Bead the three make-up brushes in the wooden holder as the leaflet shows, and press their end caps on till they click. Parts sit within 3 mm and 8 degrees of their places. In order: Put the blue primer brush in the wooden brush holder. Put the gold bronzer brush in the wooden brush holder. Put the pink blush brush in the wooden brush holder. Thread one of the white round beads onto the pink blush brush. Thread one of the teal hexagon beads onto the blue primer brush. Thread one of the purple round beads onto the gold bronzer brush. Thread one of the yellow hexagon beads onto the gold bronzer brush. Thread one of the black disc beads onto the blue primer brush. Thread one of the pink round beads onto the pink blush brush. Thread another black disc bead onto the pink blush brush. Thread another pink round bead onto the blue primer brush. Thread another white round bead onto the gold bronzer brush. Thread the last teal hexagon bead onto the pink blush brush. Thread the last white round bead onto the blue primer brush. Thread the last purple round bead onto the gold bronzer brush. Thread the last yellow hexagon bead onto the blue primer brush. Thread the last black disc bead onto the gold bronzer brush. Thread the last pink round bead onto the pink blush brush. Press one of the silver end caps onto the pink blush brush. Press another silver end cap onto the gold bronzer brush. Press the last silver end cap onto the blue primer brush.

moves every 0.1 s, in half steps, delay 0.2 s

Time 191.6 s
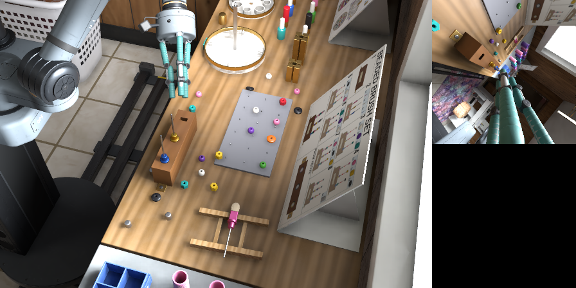C552 R474738479505560420597477488023e437658500

R527512420538502494500
R525514417538502494500
R527516418536502493500
R527520418536502493500
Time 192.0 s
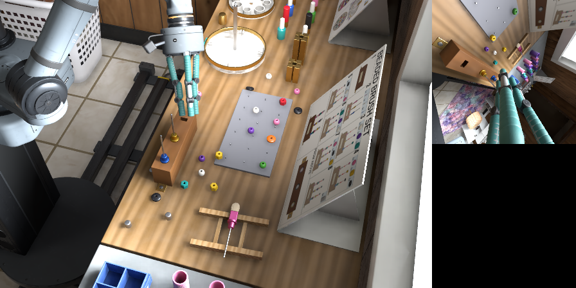C552 R480740462507579439595477480023e432650476

R527522418539502492500
R526524416539502492500
R524524413536502493500
R526528414536502493500
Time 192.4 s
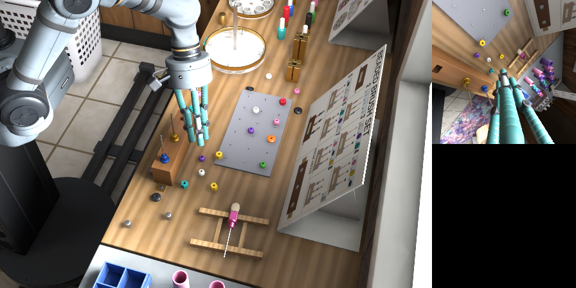C552 R486744444511592463594478472023e428648456

R528530414539502492500
R527532412539500492500
R527532410537500491500
R529536410537502491500
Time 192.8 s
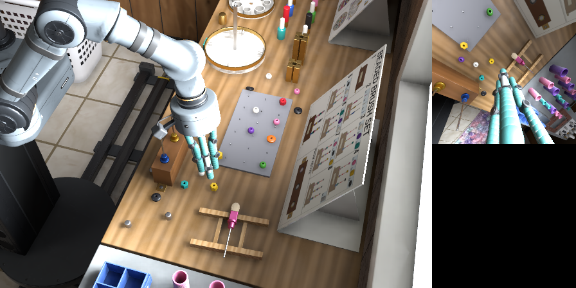C552 R492751422515599493592483465023e429652437

R531542412537502491500
R529546422535502491500
R525546438530500492500
R519542467520500494500
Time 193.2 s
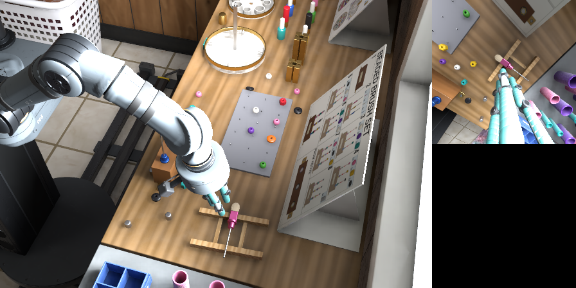C552 R498760403521596518591488459023e435667416

R514534491
R507518504
hold
R500502502
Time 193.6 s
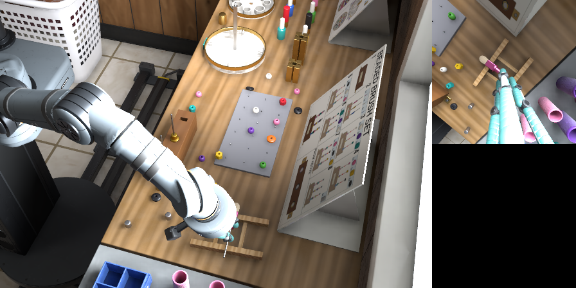C552 R501767399523594527590490458023e438676409

hold
hold
hold
R504512503
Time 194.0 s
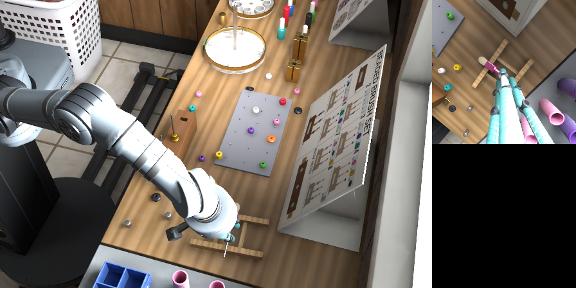C552 R501767399523594526590489458023e438676409

R507524508
R508530510
R507526508
R504516503
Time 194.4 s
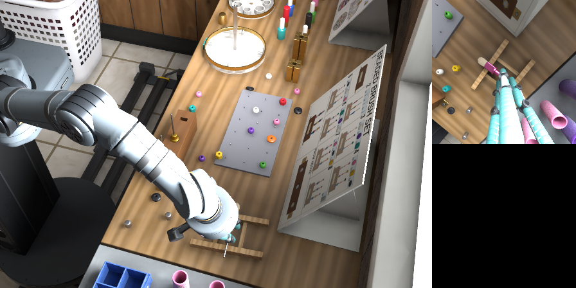C552 R502771400523594526590490458023e440678409

hold
hold
R498498500500500500477
hold
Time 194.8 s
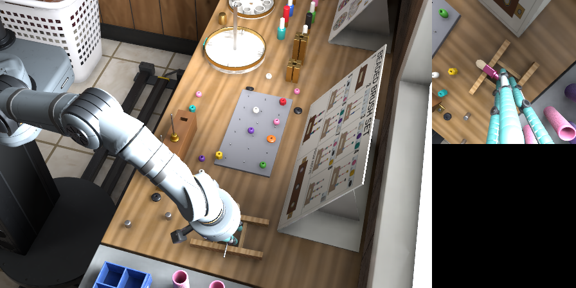C552 R503773401523594526590489458023e440680409

hold
hold
hold
hold
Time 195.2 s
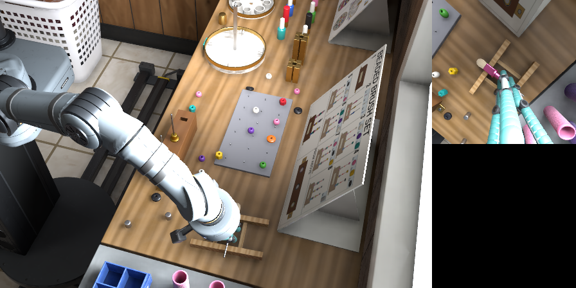C552 R503773401523594526590490458013e440679409

R500498500
R500482500
R499464504498500500500
R492454519489500504500
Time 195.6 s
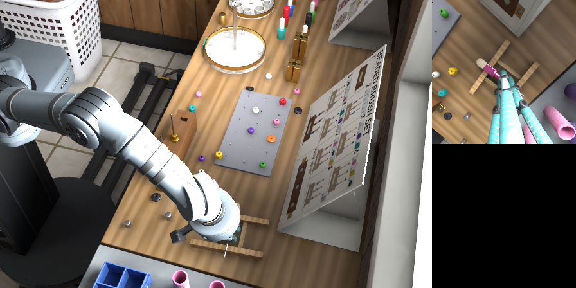C552 R503772401523594526590489458013e440678410

R486454536478502508500e483440554
R483454554469502510500
R476454565463500511500
R475460570463500513500
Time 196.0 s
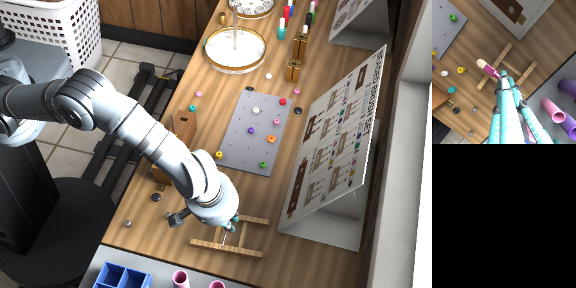C552 R500762407520597512590486459013e436666420

R475464572462502515500
R475466570462502515500
R475468568461502512500
R475468568461502512500
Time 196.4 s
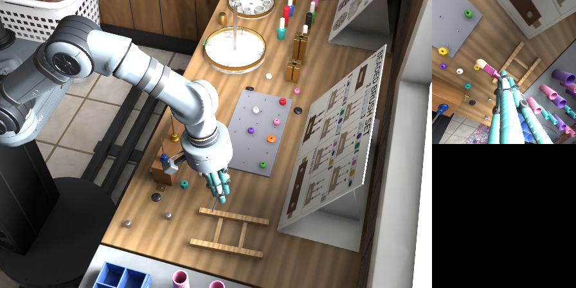C552 R496754421513598488591483462013e434654440

R475470568461502512500
R477472569461502512500
R477472569459502512500
R475474570459502512500
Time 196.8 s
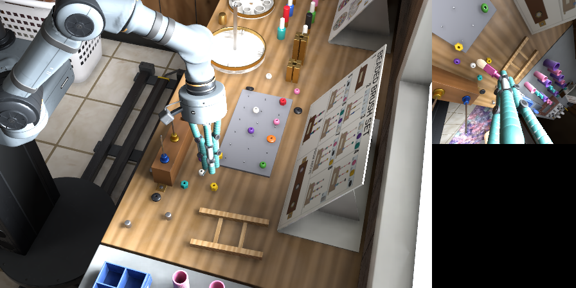C552 R490746437505590457592480467013e436651459

R475474572459502512500
R475476572461504512500
R475478572461504512500
R474480574459502512500
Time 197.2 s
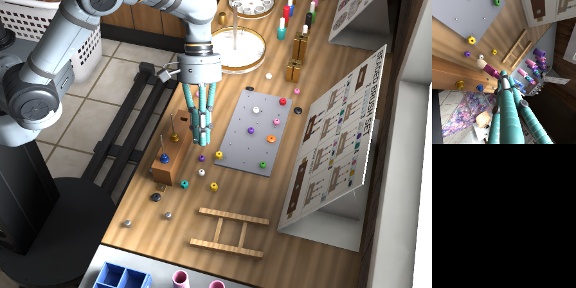C552 R485740452497574433593478472013e442655479

R474480576459502512500
R473484578461502510500
R474488576461502510500
R475498568463502511500
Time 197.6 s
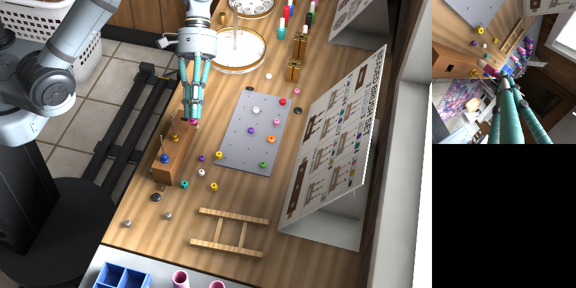C552 R480736467492555417595478476013e448663503

R480508555469502510500
R487520534480500506500
R495524515491500502500
R497516504
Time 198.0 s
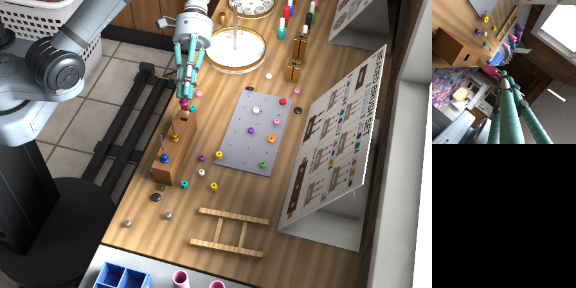C552 R475737481488532406596479481013e452675521

hold
hold
hold
R498508502500498500500
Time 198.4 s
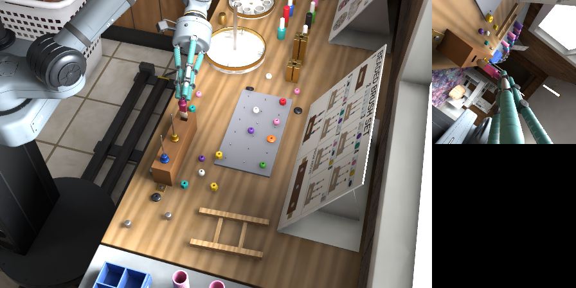C552 R475739481488531406596480481013e452677522

R498516502500496502500
R500528500
R500536500e502528498
R500534500502500500500
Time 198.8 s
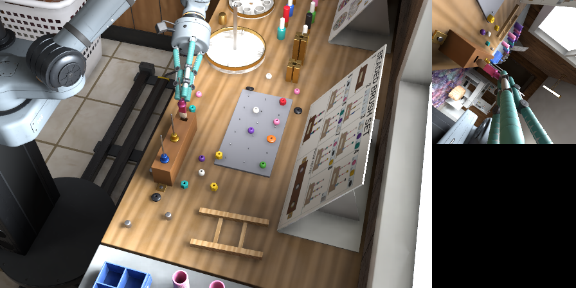C552 R475742481489530405596480482013e452679523

R500526500
R500526500
R500528500
R500528500
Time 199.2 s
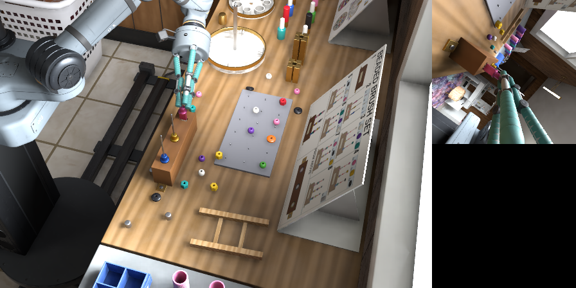C552 R475749481489531406596481482013e453685523

R500526500500500500510
R500516500500500498509
hold
R500500500502500500500
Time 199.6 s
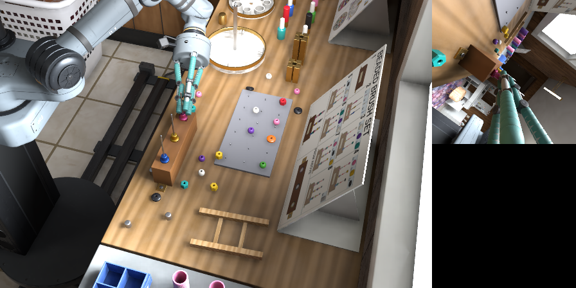C552 R475755481489530405596480482016e454689524

hold
hold
hold
hold
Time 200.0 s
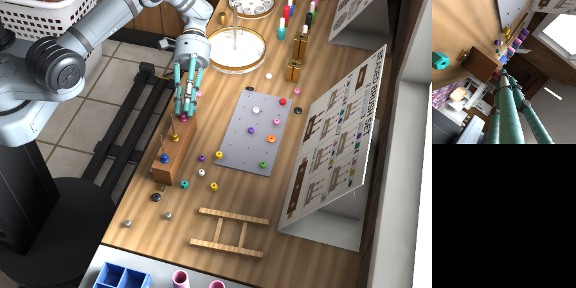C552 R475755481489531406596480482022e454688524

hold
R503494517
R504490531500500500504
R505486534504500499500
R507486526513500499500
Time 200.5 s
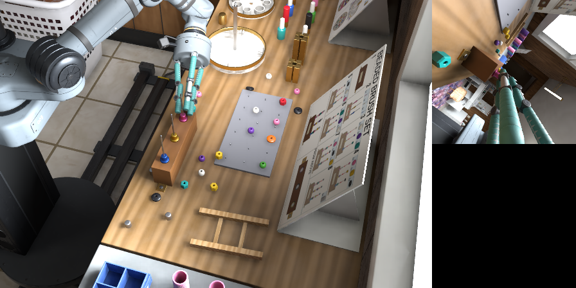C552 R475753486489532406596480482025e454688526

R511488515523500497500
R517492506529500496500
R519496498533500497500
R522500490535500497500
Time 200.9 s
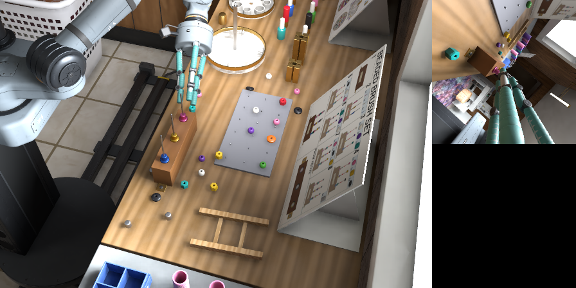C552 R478751488490546412596481479026e452681522

R522504484536500495500
R522506484536500495500
R522506484537500498500e491470425
R524506485537500498500
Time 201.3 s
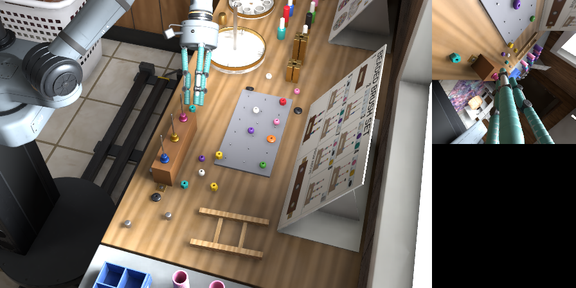C552 R482752486492567427596484475026e450671508

R524506483538500496500
R522506484538500496500
R523506486538500496500
R525508487536500495500
